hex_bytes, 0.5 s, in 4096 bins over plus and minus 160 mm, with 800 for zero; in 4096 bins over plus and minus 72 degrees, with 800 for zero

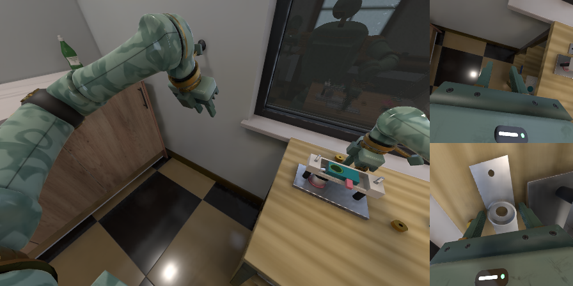R 477 421 318, -3 100 1, -54 -1 -84, 72. L -27 216 390, 27 86 43, 86 -1 -51, 37. Base. Camera 437, 0 67 75, 100 0 0

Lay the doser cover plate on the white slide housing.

809801819800800800D81800800800800800800A9E800800800
